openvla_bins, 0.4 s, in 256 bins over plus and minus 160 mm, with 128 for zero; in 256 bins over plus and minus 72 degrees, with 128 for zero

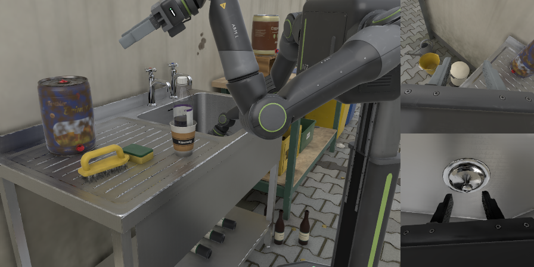R 27 99 1741, -50 80 34, -8 35 -93, 50. L -149 -194 699, -85 52 12, -12 -41 90, 55. Camera 756, 0 -94 -35

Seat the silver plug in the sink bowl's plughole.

132 72 102 128 128 128 117 128 128 128 128 128 128 127
